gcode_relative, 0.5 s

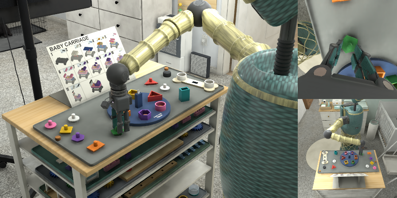R 643 -101 39, 0 1 -100, 79 -62 0, 36. Base. Camera -17 1060 871, 37 -80 -47, -91 -41 -2

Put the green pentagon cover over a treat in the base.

G91 G1 X0.2 Y-0.1 Z-0.9 A-0.1 B0.1 C0.5 S1.5
